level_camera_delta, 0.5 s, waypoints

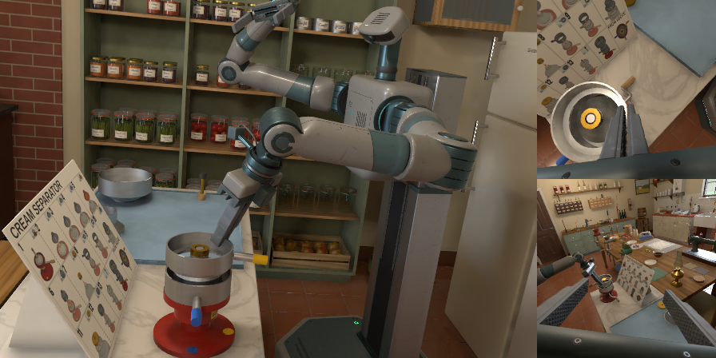R -37 4 1613, -35 33 -88, -86 27 44, 128. L -57 411 968, -37 90 23, 54 0 84, 4. Base. Camera 601, 3 28 96, 100 -9 0

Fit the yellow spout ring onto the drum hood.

R500500500500500500500 L500509500503501500496 B500500500
